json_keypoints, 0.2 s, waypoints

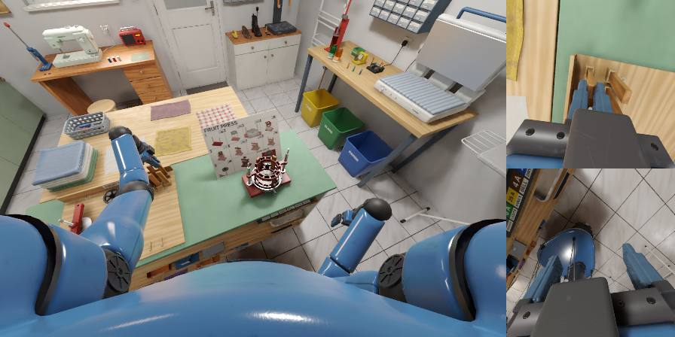R 300 -400 950, 0 0 -100, -34 -94 0, 94. L 601 503 994, 7 -16 -99, -92 -38 0, 13. Base. Camera 101 1 1704, 56 1 -83, 1 -100 0
{"right": {"points": [300.3, -399.9, 1069.9, 319.5, -346.1, 950.0, 280.5, -453.2, 949.9]}, "left": {"points": [592.6, 522.4, 1111.8, 585.3, 497.0, 993.6, 616.0, 509.8, 993.7]}, "base": [0.0, 0.0, 0.000]}

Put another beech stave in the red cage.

{"left": {"points": [593.0, 522.3, 1111.4, 592.0, 499.5, 993.2, 610.4, 507.2, 993.2]}, "base": [-0.2, 0.1, 0.000]}
